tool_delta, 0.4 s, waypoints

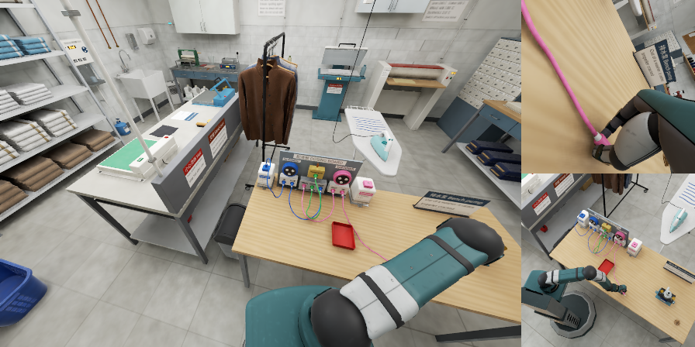R 697 910 275, 30 92 -24, 64 -1 77, 5, tips 15 33 124, 16 60 125, 6 45 65. Base. Camera 1726, 0 69 72, 100 0 0

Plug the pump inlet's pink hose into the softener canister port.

R523508493488477477495t501507498i501495499m500500502 B500500501
